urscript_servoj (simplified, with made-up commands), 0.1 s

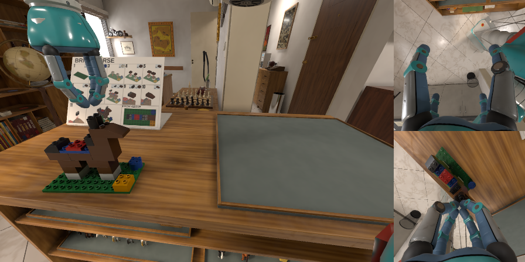R joints 91 28 -71 82 -88 92 18, 475 -37 1025, 1 1 -100, -59 -81 -1, 6, tips 0 -10 123, 10 0 124, 0 9 123, -10 0 124. L joints 128 88 -79 107 -47 115 -35, 306 326 1307, -1 0 -100, 0 -100 0, 126, tips 0 73 123, 73 0 123, 0 -73 123, -73 0 123. Torso joints 471. Base. Head -35 28. Camera 151 -53 1093, 72 -51 -46, -58 -82 0
right: servoj([1.5800, 0.4917, -1.2319, 1.4347, -1.5349, 1.6081, 0.3162])
right: rq_move(243)
right: set_thumb([0.000, -0.010, 0.123])
right: set_index([0.010, 0.000, 0.124])
right: set_middle([0.000, 0.009, 0.123])
right: set_ring([-0.010, 0.000, 0.124])
left: servoj([2.2307, 1.5349, -1.3813, 1.8599, -0.8217, 2.0059, -0.6150])
left: rq_move(0)
left: set_thumb([0.000, 0.073, 0.123])
left: set_index([0.073, 0.000, 0.123])
left: set_middle([0.000, -0.073, 0.123])
left: set_ring([-0.073, 0.000, 0.123])
set_torso([0.471])
set_base([0.000, 0.000, 0.0000])
set_head([-0.6153, 0.4805])

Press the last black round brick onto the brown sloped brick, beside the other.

right: servoj([1.6031, 0.5319, -1.2075, 1.4930, -1.5013, 1.6392, 0.3463])
right: rq_move(86)
right: set_thumb([0.000, -0.053, 0.122])
right: set_index([0.055, 0.000, 0.123])
right: set_middle([0.000, 0.052, 0.123])
right: set_ring([-0.053, 0.000, 0.123])
set_base([0.000, 0.000, -0.0001])
set_head([-0.6139, 0.4808])
